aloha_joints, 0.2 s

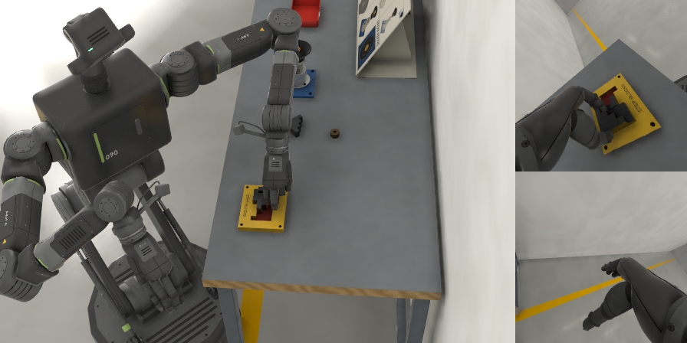R joints 83 35 -51 107 -124 106 -126, 511 -155 244, 0 0 -100, 100 0 0, 96, tips 15 -12 123, 21 106 124, 4 106 125, -13 107 122, -28 104 102. L joints 88 87 -99 133 78 -47 5, 334 275 42, -6 5 -100, -73 68 7, 42, tips 16 -15 124, 24 -65 126, 6 -80 126, -10 -43 56, -22 -42 51. Torso joints 279. Base. Camera 1375 -462 1552, -56 37 -74, 62 78 -7
[1.534, 1.520, -1.728, 2.320, 1.359, -0.826, 0.079, 0.44, 0.016, -0.015, 0.124, 0.024, -0.065, 0.126, 0.006, -0.080, 0.126, -0.010, -0.043, 0.056, -0.022, -0.042, 0.051, 1.441, 0.615, -0.890, 1.869, -2.172, 1.844, -2.204, 1.00, 0.015, -0.012, 0.123, 0.021, 0.106, 0.124, 0.004, 0.106, 0.125, -0.013, 0.107, 0.122, -0.028, 0.104, 0.102, 0.279, 0.000, 0.000, 0.000]

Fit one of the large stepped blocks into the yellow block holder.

[1.534, 1.513, -1.727, 2.316, 1.357, -0.827, 0.084, 0.29, 0.019, -0.045, 0.116, 0.022, -0.051, 0.121, 0.006, -0.064, 0.121, -0.011, -0.042, 0.056, -0.022, -0.042, 0.051, 1.441, 0.615, -0.890, 1.870, -2.172, 1.844, -2.204, 1.00, 0.015, -0.012, 0.123, 0.021, 0.106, 0.124, 0.004, 0.106, 0.125, -0.013, 0.107, 0.122, -0.028, 0.104, 0.102, 0.279, 0.000, 0.000, 0.000]
